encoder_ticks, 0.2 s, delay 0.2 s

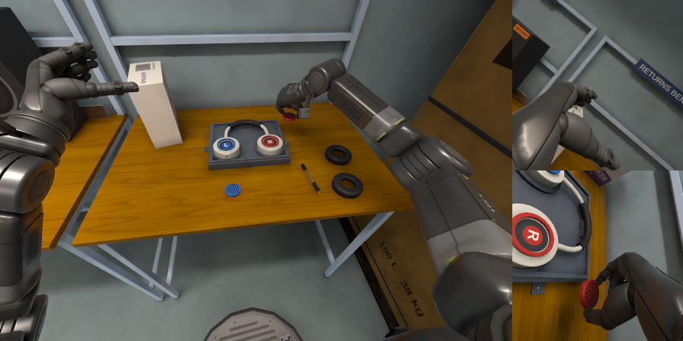R joints 78 38 -58 69 63 -61 -34, 694 -279 109, 36 -31 -88, 65 76 0, 26, tips 14 17 124, 15 72 125, 6 45 65, -10 41 58, -22 41 53. L joints 41 30 -14 134 13 -60 105, 514 150 356, 66 -75 -1, -72 -62 -31, 96, tips 15 12 123, 21 -106 124, 4 -106 125, -13 -107 122, -28 -104 102. Torso joints 261. Base. Camera 107 -19 490, 66 -16 -74, -22 -98 1
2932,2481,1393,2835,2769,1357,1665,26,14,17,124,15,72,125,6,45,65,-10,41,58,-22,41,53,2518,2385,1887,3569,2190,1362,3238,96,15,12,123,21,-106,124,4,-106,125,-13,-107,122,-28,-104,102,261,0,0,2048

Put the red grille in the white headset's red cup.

2887,2515,1393,3053,2763,1320,1743,11,15,29,123,16,61,123,6,45,64,-11,43,56,-22,42,52,2518,2385,1886,3568,2190,1362,3238,96,15,12,123,21,-106,124,4,-106,125,-13,-107,122,-28,-104,102,261,0,0,2048
